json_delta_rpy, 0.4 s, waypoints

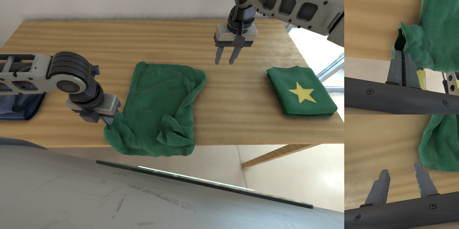R 559 -94 122, 0 0 -100, -19 98 0, 42. L 263 251 85, 0 6 -100, 5 -100 -6, 3. Base. Head 11 62. Camera 103 12 501, 46 9 -88, 19 -98 0

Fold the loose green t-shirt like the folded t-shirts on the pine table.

{"right": {"position": {"x": 0.1, "y": -0.8, "z": -0.4}, "rotation": {"roll": 0.0, "pitch": 0.1, "yaw": -0.2}}, "left": {"position": {"x": 3.9, "y": -52.7, "z": 27.9}, "rotation": {"roll": 7.3, "pitch": 0.7, "yaw": 2.8}, "grip": 0.00}, "base": {"forward": 0.0, "left": 0.0, "turn_left": 0.1}, "head": {"pan": -0.1, "tilt": 0.0}}
